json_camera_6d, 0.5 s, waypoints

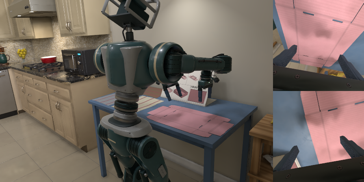R 451 46 1391, 3 97 23, -72 19 -67, 110. L 258 39 1409, 35 93 -6, 72 -23 65, 110. Base. Camera 1374, -7 -96 -28
{"right": {"position": [0.451, 0.046, 1.391], "rotation": [0.695, 0.146, -0.704, -0.718, 0.186, -0.671], "gripper": 0.110}, "left": {"position": [0.258, 0.039, 1.409], "rotation": [-0.598, 0.271, 0.754, 0.721, -0.229, 0.654], "gripper": 0.110}, "base": [0.000, 0.000, 0.000]}

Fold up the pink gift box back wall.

{"right": {"position": [0.449, 0.064, 1.401], "rotation": [0.693, 0.148, -0.705, -0.720, 0.185, -0.669], "gripper": 0.107}, "left": {"position": [0.267, 0.063, 1.408], "rotation": [-0.597, 0.270, 0.756, 0.723, -0.229, 0.652], "gripper": 0.095}, "base": [0.000, 0.000, 0.000]}
